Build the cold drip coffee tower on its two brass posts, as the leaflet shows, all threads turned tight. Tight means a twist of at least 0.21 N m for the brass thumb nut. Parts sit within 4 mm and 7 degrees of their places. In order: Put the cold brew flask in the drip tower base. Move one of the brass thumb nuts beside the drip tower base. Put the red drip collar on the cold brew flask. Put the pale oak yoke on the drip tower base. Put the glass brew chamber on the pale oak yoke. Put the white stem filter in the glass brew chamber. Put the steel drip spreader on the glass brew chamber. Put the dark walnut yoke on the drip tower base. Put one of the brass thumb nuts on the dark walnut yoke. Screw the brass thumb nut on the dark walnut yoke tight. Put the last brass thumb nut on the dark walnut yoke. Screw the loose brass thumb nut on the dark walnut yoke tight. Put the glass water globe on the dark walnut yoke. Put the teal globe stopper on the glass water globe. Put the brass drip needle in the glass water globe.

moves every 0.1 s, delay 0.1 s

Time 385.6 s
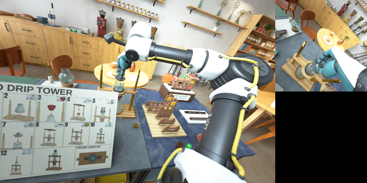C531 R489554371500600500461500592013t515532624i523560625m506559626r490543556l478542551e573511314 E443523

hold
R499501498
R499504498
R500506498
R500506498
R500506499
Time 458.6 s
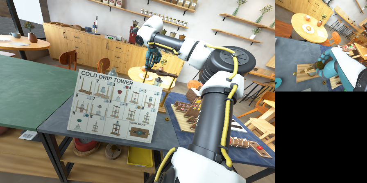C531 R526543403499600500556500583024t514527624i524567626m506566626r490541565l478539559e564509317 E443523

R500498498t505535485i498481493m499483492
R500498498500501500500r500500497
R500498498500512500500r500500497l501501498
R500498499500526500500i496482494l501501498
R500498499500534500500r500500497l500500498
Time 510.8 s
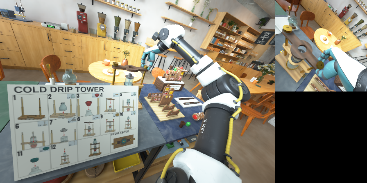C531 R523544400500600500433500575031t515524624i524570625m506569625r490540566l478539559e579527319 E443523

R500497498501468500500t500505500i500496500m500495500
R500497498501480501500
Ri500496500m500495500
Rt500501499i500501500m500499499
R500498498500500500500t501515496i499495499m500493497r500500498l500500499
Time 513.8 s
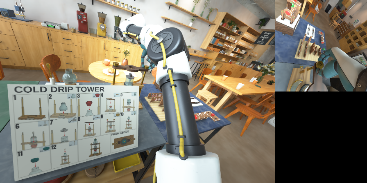C531 R523543400501600500600499503026t515527624i524567625m506568626r490541556l478541551e524508323 E443523

R501499498500470500500t500498500i500501500
R500499499500462501500i500499500
R501498498500453501500t500499500i500499500r500499504l500500503
R501498498500448500500i500501500l500499503
R500499498500447500500i500501500r500499507l501498506
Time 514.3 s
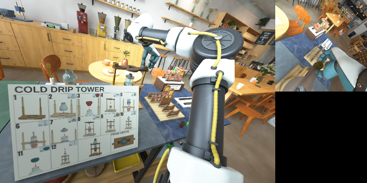C531 R523543400501600500575500566030t515524624i524569625m506570625r490541558l478541552e550502317 E443523

R500499498500447500500l500499503
R500498498500448501500r500500504l500500503
R500498499500448501500r500500502l500500502
R500499499500449500500r500500502
R500499498500452500500
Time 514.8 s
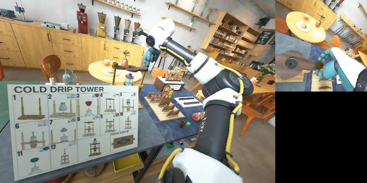C531 R523543400500600500490500600031t515524624i524570625m506570625r490540565l478540558e577522319 E443523

R501498498500454500500l501500501
R501498498500458500500
R501498498501461500500
R501498498501464500500l500499501
R501497498501470500500t500505500i500496500m500496500
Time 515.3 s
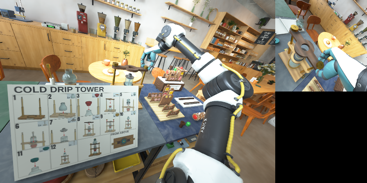C531 R523544400500600500423500564031t515524624i524570625m506570625r490540566l479540559e578524319 E443523

R499496498501482501500
Ri500496500m500496500
Ri499500500m501500500
Rt502516496i499495499m500494498r500500498l500501498
Rt503528490i498488496m499488495r500500497l501500497
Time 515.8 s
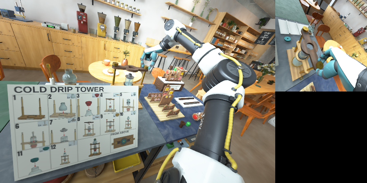C531 R523543400499600501411499546026t515526625i524566625m507567625r490540566l479539560e572516318 E443523

Rt504533487i498485495m499485494l501501497
R500499498500504500500t503532486m499485493r500500497l501501497
R501499498499516499500t503534486i498484495m500484494r500500497
R501499498500528499500l500500498
R500499498500535500500m500484493r500500497l500500498
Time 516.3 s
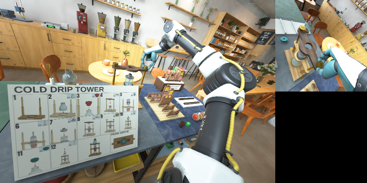C531 R523543400500600500419500559021t514529624i524565625m506565625r490540561l479540555e574518318 E443523

R500499498501539500500
R500499499500542500500t506533486r500501497l500501498
R500498499500545500500
R500498498500547499500
R500498498500547499500t506533486r500501499l500501498
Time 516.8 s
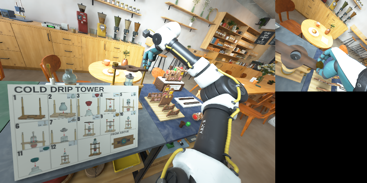C531 R523543400500600500479500598021t513529624i525564625m506565625r490541558l478541552e579528320 E443523

R501498498500547500500
R501498498500546500500
R501498498500544500500r499501499
R500498498500540500500
R501498498500538500500
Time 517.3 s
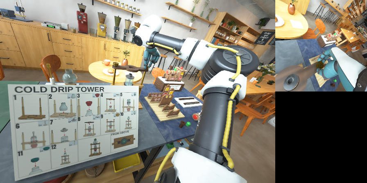C531 R523543400500600500557500582020t512530624i525564625m506565625r490542556l478542551e565508317 E443523

R501498498500537500500t510533486r500501499
R502498497500536500500
R502498497500537500500t514533486m499482492
R502498497500536500500
R501498496499533500500t517533486
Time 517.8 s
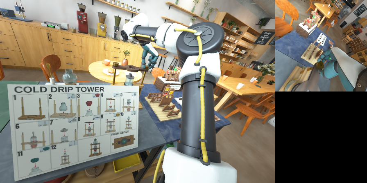C531 R523543401501600501595499531019t506530623i525562625m507566625r490543556l478542551e540502318 E443523

R500497497500530501500t519533486i496485494
R499498499500521501500
Rt521532486i495483493m498485493
hold
Rt522530486i496480492m499487494
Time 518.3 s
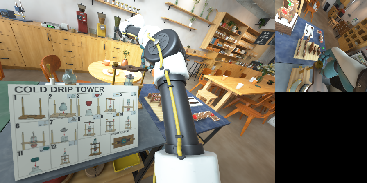C531 R523544400501600499600499496016t507533623i524566625m505561623r490543556l478542551e522510324 E443523

Rt518526489i498482493m501491496
Rt508511497i499492498m501496499
R501497501t500499500i500501500m500501500
Rt500497500i499503500m499503500
R501498501501499501500t501495500i500504500m499504500
R501498500500490501500t505492501i500505500m501506500r500499504l500499503
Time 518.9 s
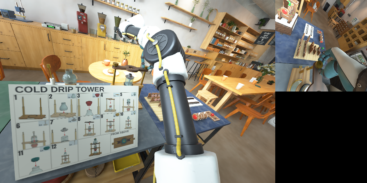C531 R523543400501600500600499495020t506531623i524569625m505564624r490543556l478542551e522510324 E443523

R502498499500479501500t507493502m501506501
R503497497500472501500t506496501i500499500m502505501r500498507l501498506
R503497497500467500500t504499501m501502501l500499503
R501498498500460500500m501499500r500500504
R500499498500455501500r500500502l500500502
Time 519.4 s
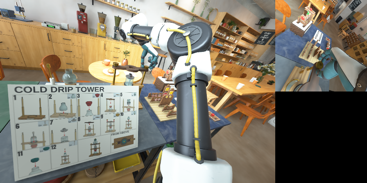C531 R523543400501600500595499532033t514524624i524571625m506572625r490541562l478540556e538502319 E443523

R500499498500453501500t501500500r500500502
R500498498501462501500t501505500i500490500m500489500r500499502l501499503
R499498498501481500500
Rt500505500i500494500m500495500
Rt501507498i499497498m500498498
